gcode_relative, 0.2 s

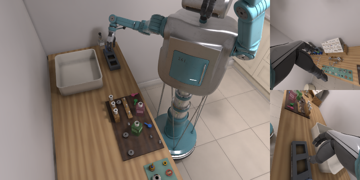R -69 -655 159, 0 0 -100, 100 10 0, 48, tips 15 15 124, 24 79 125, 7 78 125. L 415 60 867, 19 0 -98, -98 0 -19, 96, tips 15 12 123, 21 -106 124, 4 -106 125. Base. Camera 1007 134 1133, -59 -31 -75, -47 88 0

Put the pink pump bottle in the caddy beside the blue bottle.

T1 G91 G1 X19.4 Y24.0 Z-0.1 A-0.1 B-0.3 C14.5 S48.3
